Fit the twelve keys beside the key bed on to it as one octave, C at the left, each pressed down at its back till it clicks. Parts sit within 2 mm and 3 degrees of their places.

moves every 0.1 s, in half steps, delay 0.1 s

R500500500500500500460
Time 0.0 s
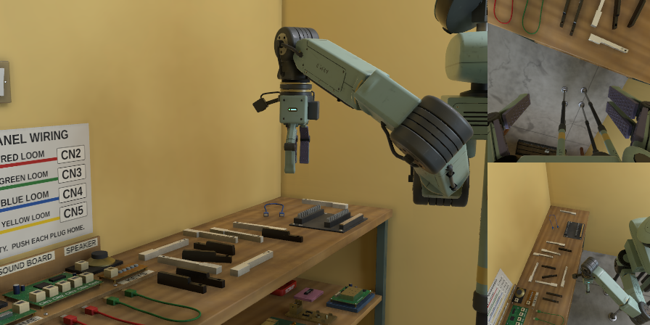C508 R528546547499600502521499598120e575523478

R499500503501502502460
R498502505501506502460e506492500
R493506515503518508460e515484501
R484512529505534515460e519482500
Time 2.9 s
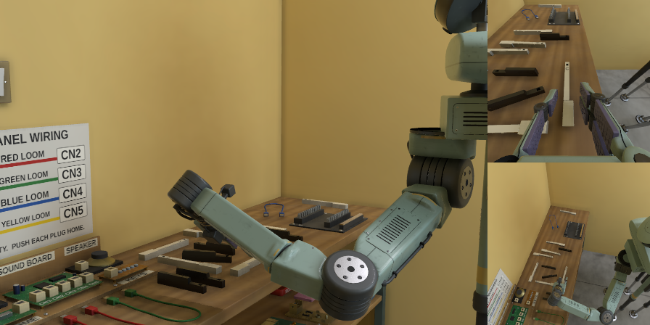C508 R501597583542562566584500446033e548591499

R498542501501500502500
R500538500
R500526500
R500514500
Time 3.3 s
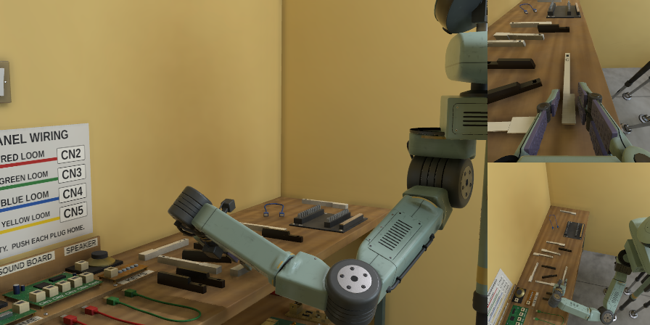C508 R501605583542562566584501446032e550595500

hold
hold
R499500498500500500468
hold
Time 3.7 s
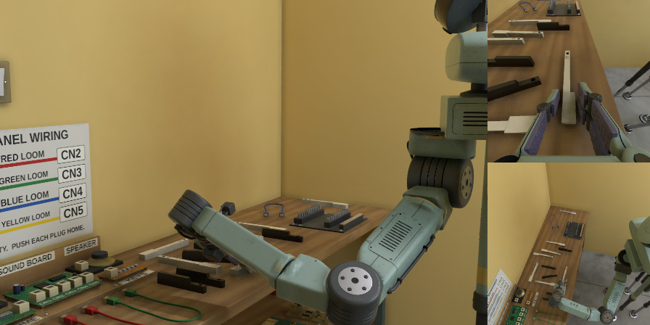C508 R501606583542562566584501446031e550596500

hold
hold
hold
hold
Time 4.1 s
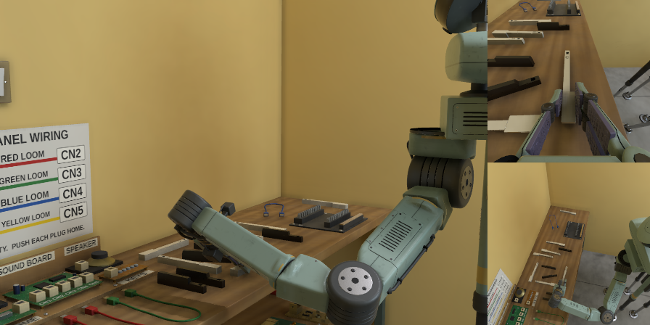C508 R501606583542562566584501446022e550596500

hold
hold
R500490500
R500478500
R501452502
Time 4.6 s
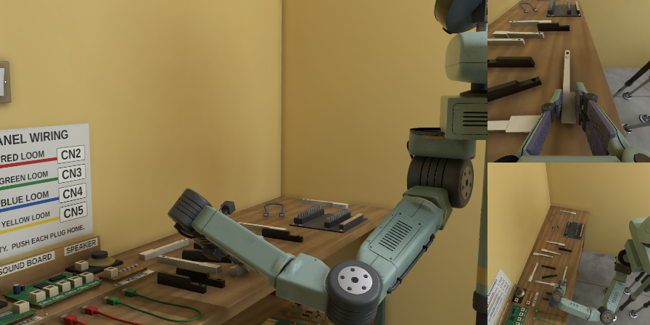C508 R501604583542562566584501446021e549595499

R502430506500498500500
R505424520500490500500
R507436540500482500500
R512458572502468499500
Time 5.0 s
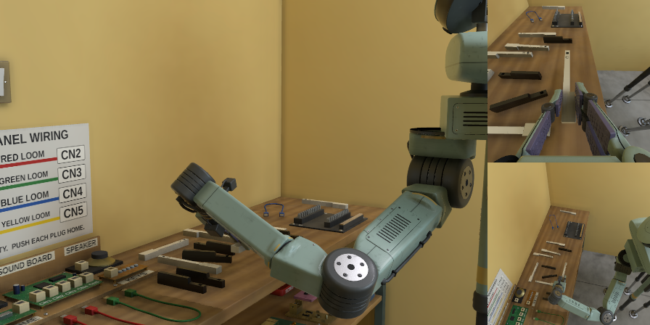C508 R502589587537563569588501452021e546588498

R519484597502456499500
R526498614502450499500
R533500622502448499500
R540500622502450499500
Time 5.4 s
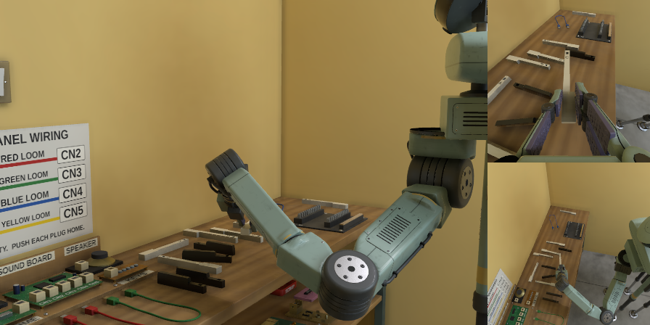C508 R507587611512563577599500485021e547591499

R544500616503456501500
R552500615503460501500e459492542
R561500615503462501500e446488563
R567500610503464501500e438488583
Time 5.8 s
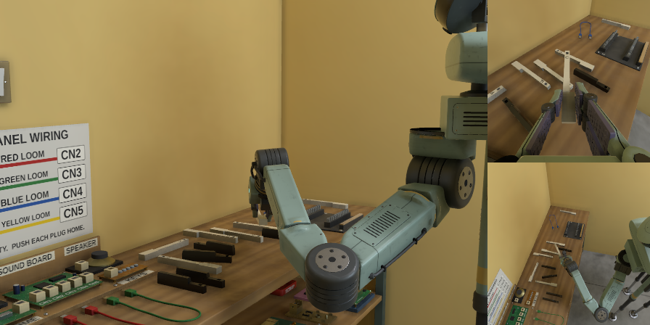C508 R518587635488563577599500515021e538588508

R574500606502464499500e431488606
R578500598502466499500e435492630
R582500590501468502500e441488649
R591500585501468502500e450480669
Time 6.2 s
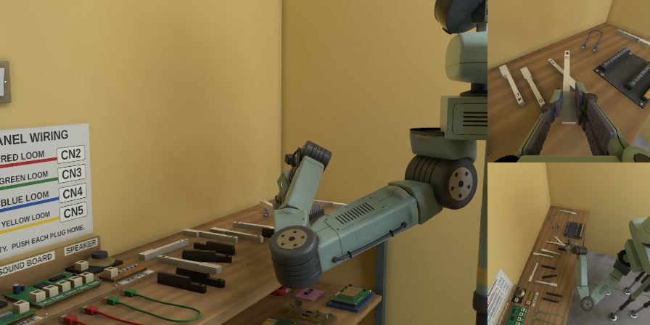C508 R534587656470562572592500539021e524585534

R594500576500468500500
R597500568500466500500e482452692
R597502562500464500500e497414694
R597502555500460500500e518390695
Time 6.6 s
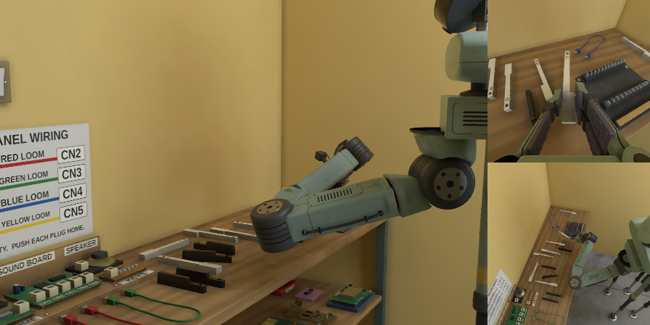C508 R554587671453562562580500560021e520574574

R591504549500458500500e544392684
R582510542500460500500e564414660
R569518533500464500500e566424625
R548522524502474499500e556438584
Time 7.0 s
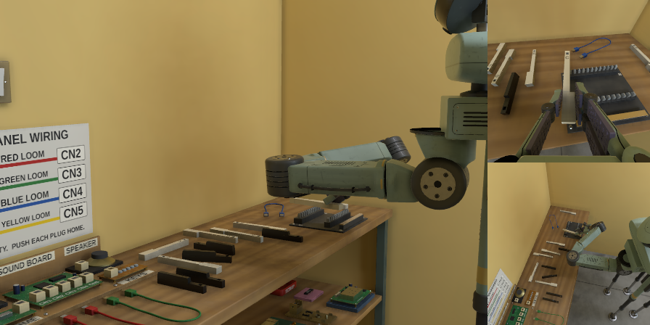C508 R572589680436562546559501581021e532554608

R525520512501484497500e536462545
R510516505e517482518
R503508503499498498500e506484506
Re503488501
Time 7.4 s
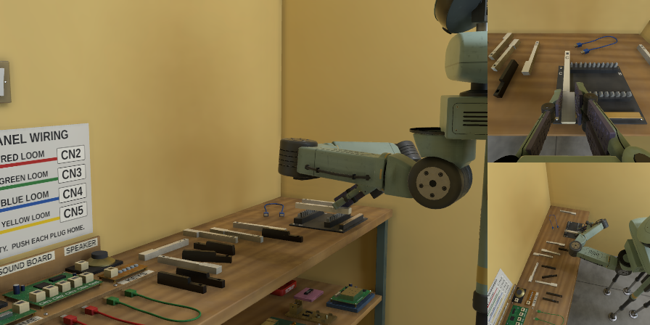C508 R575593682433562541552500585021e536548614

hold
hold
hold
hold
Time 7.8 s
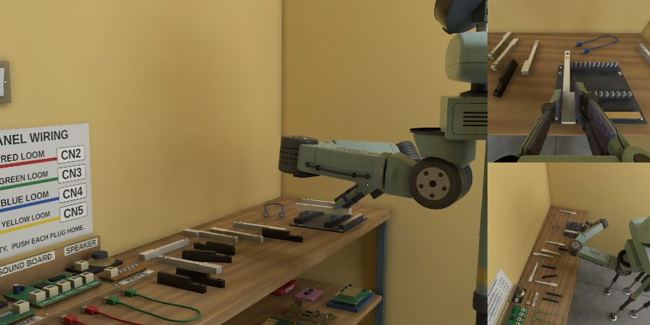C508 R575593682433562541553500585021e537547614

R499504498e499490498
R499508498e502482499
R499510498e505484502
R500514500e503486501
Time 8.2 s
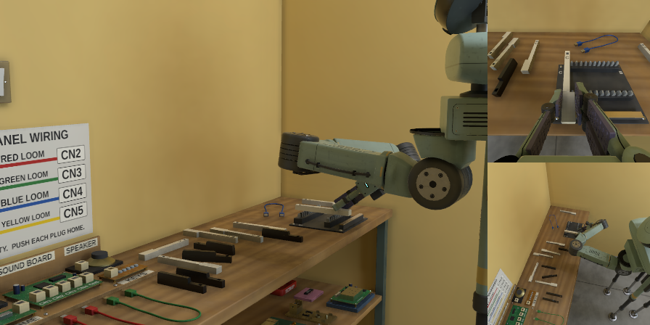C508 R575594682433562541552500585021e537545614

R500516500e505486502
R500516500e505484502
R500512500e505486502
R500510500e505484502
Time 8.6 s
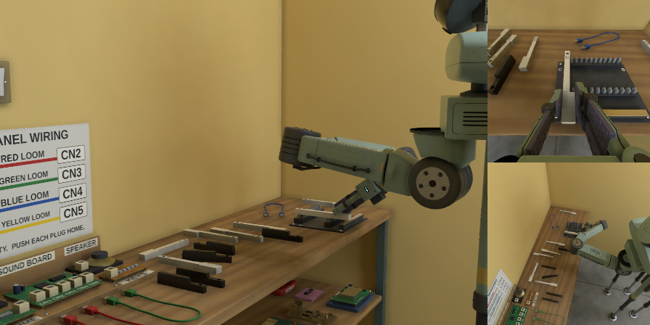C508 R575597682433562541552500585021e538542615

R500508500e504482501
R500506500e507484502
R500504500e504490501
Re502494499
